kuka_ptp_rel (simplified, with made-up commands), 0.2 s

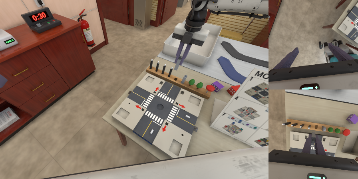R joints 110 36 -122 67 -67 78 -114, 576 -301 971, 0 0 -100, -66 -75 0, 15. L joints -8 123 32 112 129 -95 36, 340 334 1163, 0 0 -100, 0 -100 0, 128. Torso joints 383. Base. Camera 143 -10 1343, 60 -8 -80, -13 -99 0

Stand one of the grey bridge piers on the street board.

R: PTP_REL {A1 -0.47, A2 -2.59, A3 -1.25, A4 3.93, A5 0.27, A6 -3.45, A7 5.54}
R: GRIP(0.0)
L: PTP_REL {A1 -0.11, A2 -0.03, A3 -0.06, A4 0.17, A5 -0.11, A6 0.20, A7 0.09}
SET_torso({t1 1.4})
